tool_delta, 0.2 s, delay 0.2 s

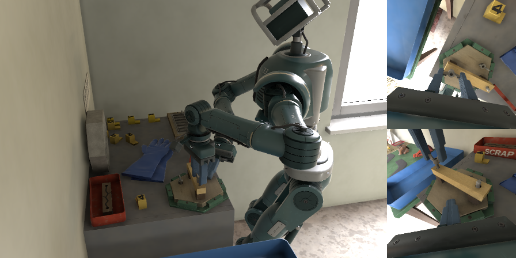R 43 677 1040, -38 55 -74, -89 -1 45, 0. L 9 613 936, 1 100 0, -45 0 89, 37. Base. Camera 716, -1 44 90, 100 1 0

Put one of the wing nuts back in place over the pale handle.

R496500503500500500500 L498500499500500500463 B500500500
